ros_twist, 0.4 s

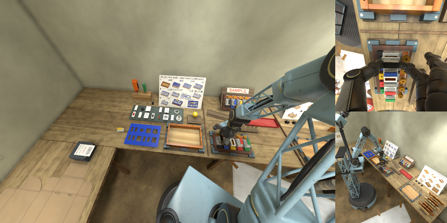R 514 125 102, 3 -3 -100, 89 46 1, 35, tips 0 -31 175, 30 96 176, 0 28 177, -30 94 177. Base. Head 35 52. Camera 2 246 864, 50 36 -79, 58 -82 0

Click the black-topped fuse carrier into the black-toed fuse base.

twist: {linear: {x: 0.002, y: 0.000, z: -0.022}, angular: {x: -0.04, y: -0.03, z: 0.02}}
gripper: {position: 0.021}
thumb: {thumb_x: 0.000, thumb_y: 0.000, thumb_z: 0.000}
index: {index_x: 0.000, index_y: 0.000, index_z: 0.000}
middle: {middle_x: 0.000, middle_y: 0.000, middle_z: 0.000}
ring: {ring_x: 0.000, ring_y: 0.000, ring_z: 0.000}
cmd_vel: {linear: {x: 0.000, y: 0.000}, angular: {z: 0.000}}
head: {pan: 0.00, tilt: 0.00}
